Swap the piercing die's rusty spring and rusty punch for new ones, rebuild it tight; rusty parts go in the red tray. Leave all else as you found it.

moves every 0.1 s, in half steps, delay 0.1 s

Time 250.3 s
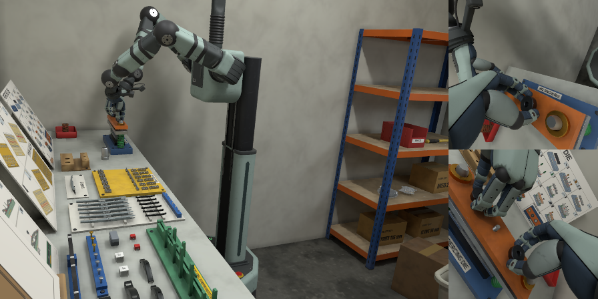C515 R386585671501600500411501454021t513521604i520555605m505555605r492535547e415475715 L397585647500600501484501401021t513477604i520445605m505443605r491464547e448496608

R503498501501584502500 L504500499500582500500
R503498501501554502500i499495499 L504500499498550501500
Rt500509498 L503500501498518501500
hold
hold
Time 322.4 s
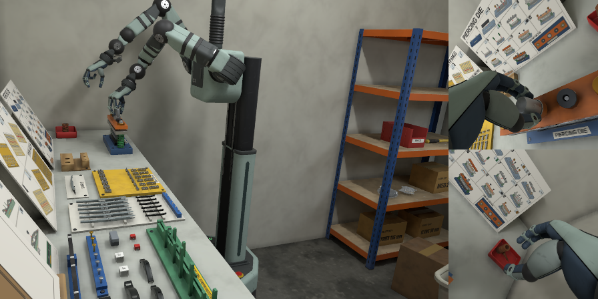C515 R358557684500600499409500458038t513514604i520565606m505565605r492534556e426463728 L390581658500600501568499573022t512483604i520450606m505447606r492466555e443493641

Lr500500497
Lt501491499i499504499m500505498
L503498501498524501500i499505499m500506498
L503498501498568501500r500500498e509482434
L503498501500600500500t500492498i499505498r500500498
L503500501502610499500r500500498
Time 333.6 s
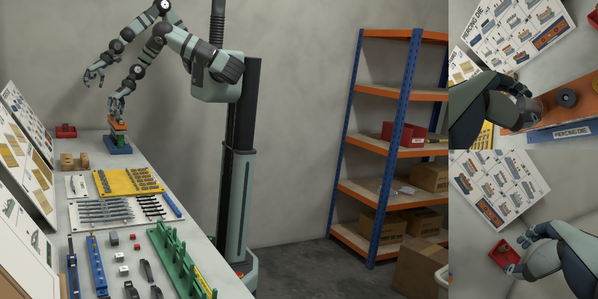C515 R358557684500600499409500458038t513514604i520565606m505565605r492534556e426463728 L390581658500600500568500573023t512483604i520446605m506447605r492466556e442494640

Li500505500m500501500
Li500505500
hold
Lt501493499i499502499m499505498r500500499
Lt501488498i499504498m499507497r500500498
L504500500500508500500r500500497
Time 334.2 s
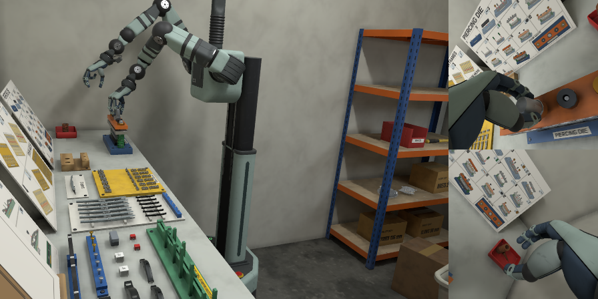C515 R358557684500600499409500458038t513514604i520565606m505565605r492534556e426463728 L390581658500600500568500573020t512482604i520450606m505449605r492466555e442494640

L503500501500546500500i499505498m500507498
L503498501500586500500r500500498
L503498501501606502500r500500498
L504500500501610502500t500489498i499506498m500507497r500500498e529494380
L505500502501610502500t499487497r500500498
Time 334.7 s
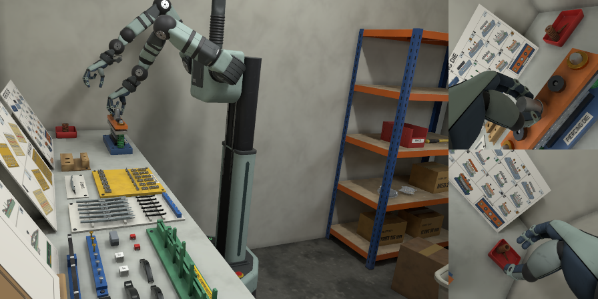C515 R359557684500600499409500458038t513514604i520565606m505565605r492534556e426463728 L390581659501600500600499508019t514481604i520450605m505450606r492466551e447489619

L505500502500610500500t499486497i499507498m500508497r500500498
L506500500500612500500r500500498
L506500500502612499500m499509496r500499498
L506500500502612499500i498508497
L506500498501610502500r500499499e479532508
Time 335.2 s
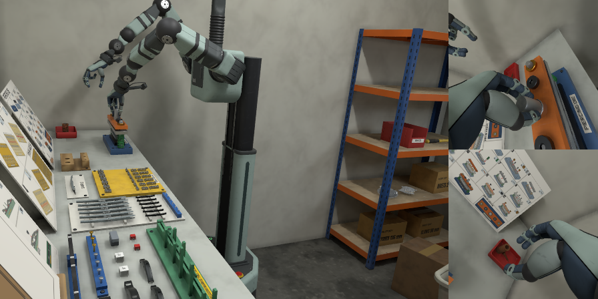C515 R359557684500600499409500458038t513514604i520565606m505565605r492534556e426463728 L391581660501600500558500418018t513480604i520450605m505450606r492466548e451494603

L506500498501610502500
L506500498500612500500
L505500496499612498500r500499499
L505500496497610499500
L507500495498610501500
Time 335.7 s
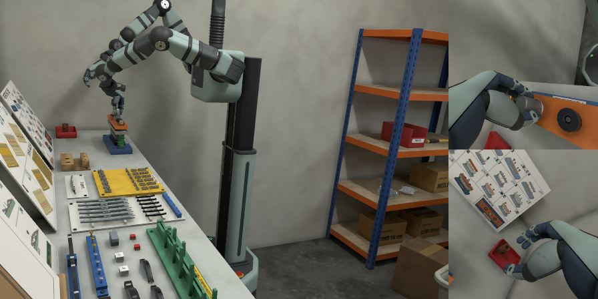C515 R359557684500600499409500458038t513514604i520565606m505565605r492534556e426463728 L392581660500600501460501408018t513480604i520450605m505450606r492464547e442502618

L507500495498602501500
L505500496497566499500t498486496
hold
hold
L504498499500500500500
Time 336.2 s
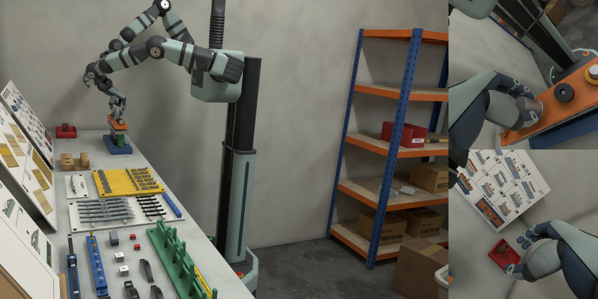C515 R359557684500600499409500458038t513514604i520565606m505565605r492534556e426463728 L392581660500600500421500439018t512481604i520451605m505450606r492464547e438508630

Lt500489498i499505498m500506497
L502500499500498500500t500496499i500502499m500502499
L502500499500496500500t501500500i500499500m500499500
L504498499500490500500t500501500
L504498499500476500500t500501500i500499500
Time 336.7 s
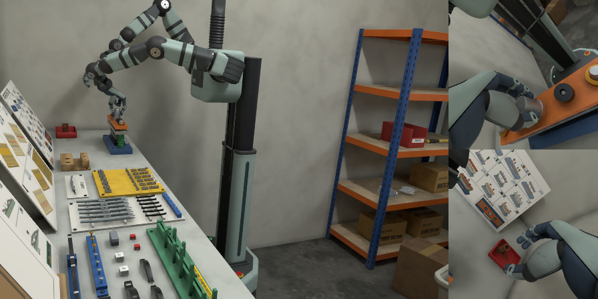C515 R359557684500600499409500458038t513514604i520565606m505565605r492534556e426463728 L392581660501600500423501436021t512482604i520449605m505448606r492464547e438508629

L502500499500442500500t500501500i500499500m500499500
L500500500500410500500t500503500i500497500m500497500
L500496500500396500500t500504500i500492500m500493499r500501502
L500496500500394500500t501502500i499490500m500492499r500501504e540470414
L500496500501394502500t501500500i500494500m500495499r500501504
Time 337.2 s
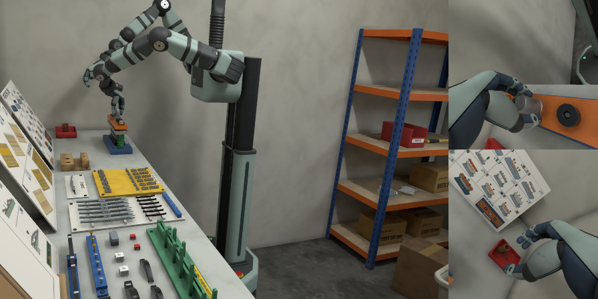C515 R358557684500600499409500458038t513514604i520565606m505565605r492534556e426463728 L392582660501600500481500402029t512485604i520444605m505443605r492465548e443500616

L500498500501394502500t501498500i500498500m501498500r500501505
L498498501500394500500t500497500r500501504
L497498499500394500500t500497500r500501504
L497498499500392500500r500500502
L498498501500392500500e492484529
